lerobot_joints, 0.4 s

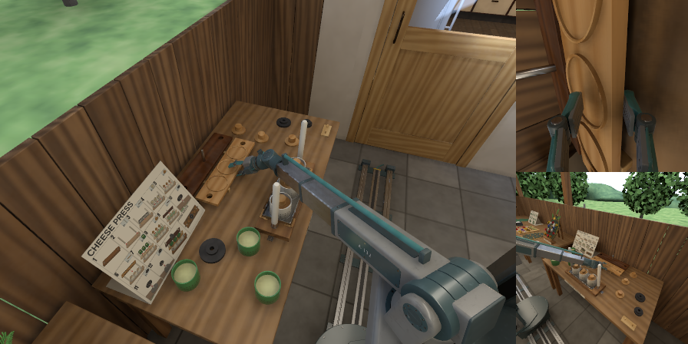R joints 43 71 167 167 59 -41 11, 784 -512 38, 82 0 -57, -57 0 -82, 44. Torso joints 682. Base. Camera 329 331 1030, 25 -64 -73, -93 -36 -1
{"j1.pos": 43.1, "j2.pos": 70.6, "j3.pos": 167.3, "j4.pos": 167.4, "j5.pos": 58.6, "j6.pos": -40.8, "j7.pos": 10.6, "grip.pos": 46, "t1.pos": 682.5, "forward.pos": 0.0, "left.pos": 0.0, "turn_left.pos": 0.0}

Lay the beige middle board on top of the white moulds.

{"j1.pos": 43.1, "j2.pos": 70.9, "j3.pos": 166.3, "j4.pos": 166.3, "j5.pos": 68.9, "j6.pos": -40.2, "j7.pos": 3.1, "grip.pos": 46, "t1.pos": 682.5, "forward.pos": 0.0, "left.pos": 0.2, "turn_left.pos": 0.0}
